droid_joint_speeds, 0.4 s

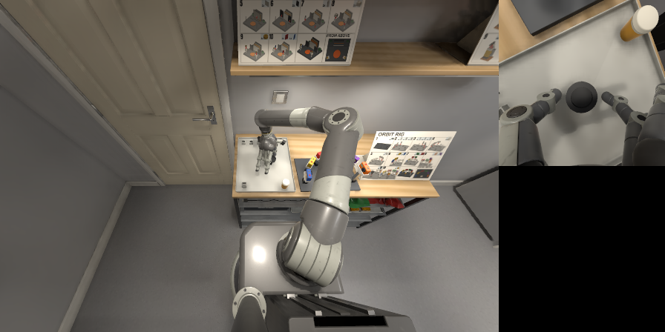R joints 28 74 56 86 139 -91 103, 616 15 63, -21 -21 -96, -86 50 7, 73, tips 0 -49 176, 30 125 157, 0 47 178, -30 123 159. Torso joints 885. Base. Camera 10 156 901, 55 -1 -84, -1 -100 0

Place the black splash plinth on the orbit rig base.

[0.55, -0.04, 0.30, 0.51, -0.44, 0.63, -0.21, 0.51, 0.000, 0.000, 0.000, 0.000, 0.000, 0.000, 0.000, 0.000, 0.000, 0.000, 0.000, 0.000, -0.001, 0.000, 0.000, 0.000]
